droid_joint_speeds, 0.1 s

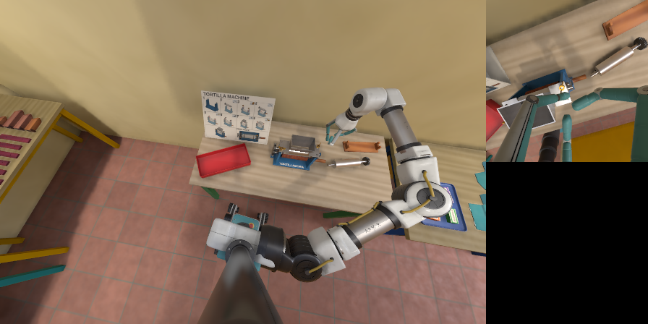R joints 122 47 -115 74 -71 92 -25, 609 -301 263, 0 0 -100, -68 -73 0, 9, tips 0 0 200, 14 8 146, -14 8 146. Torso joints 319. Base. Camera 83 7 1019, 34 11 -93, 28 -96 -1

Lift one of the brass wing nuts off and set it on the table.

[0.00, 0.00, 0.00, 0.00, 0.00, 0.00, 0.00, 0.93, 0.000, -0.044, 0.012, 0.009, 0.010, 0.051, -0.007, 0.010, 0.044, 0.000, 0.000, 0.000, 0.00]
